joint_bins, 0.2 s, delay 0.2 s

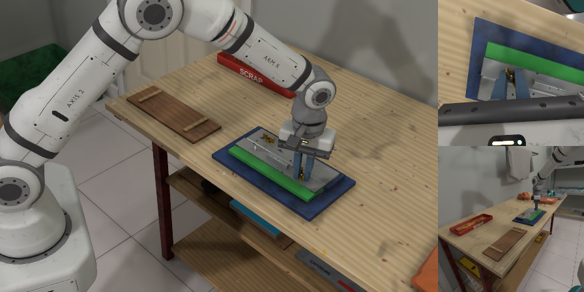R joints 6 38 92 0 50 -51, 642 -60 809, 0 0 -100, -71 70 0, 12. Torso joints 378. Base. Camera 139 -825 1586, 29 73 -62, 93 -37 1

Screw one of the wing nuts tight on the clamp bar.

128 128 128 128 128 128 65 128 128 128 128
